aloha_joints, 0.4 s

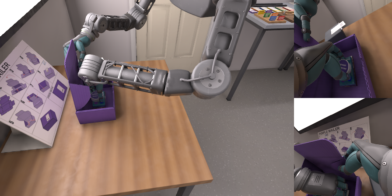R joints 22 14 -40 100 20 -45 73, 565 73 890, 11 81 -58, 99 -14 0, 2, tips 15 28 123, 21 44 124, 4 46 125, -12 51 120. L joints 33 38 -47 91 77 -65 -52, 502 137 770, 0 0 -100, -14 99 0, 49, tips 15 -8 124, 21 -71 125, 3 -74 125, -13 -68 121. Torso joints 326. Base. Camera 501 725 1275, -26 -67 -69, -94 34 2
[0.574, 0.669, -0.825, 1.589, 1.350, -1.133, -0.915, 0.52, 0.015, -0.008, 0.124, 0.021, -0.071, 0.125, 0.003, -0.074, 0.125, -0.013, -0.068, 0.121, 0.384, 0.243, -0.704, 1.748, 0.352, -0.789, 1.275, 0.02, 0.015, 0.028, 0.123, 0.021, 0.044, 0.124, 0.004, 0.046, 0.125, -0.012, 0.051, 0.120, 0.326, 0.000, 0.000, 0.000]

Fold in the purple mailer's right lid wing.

[0.597, 0.695, -0.806, 1.647, 1.366, -1.175, -0.868, 0.84, 0.016, 0.003, 0.124, 0.021, -0.092, 0.125, 0.004, -0.092, 0.125, -0.013, -0.092, 0.122, 0.509, 0.220, -0.687, 1.607, 0.599, -0.928, 1.279, 0.00, 0.017, 0.058, 0.111, 0.018, 0.029, 0.115, 0.005, 0.036, 0.118, -0.012, 0.049, 0.120, 0.327, 0.000, 0.000, 0.000]
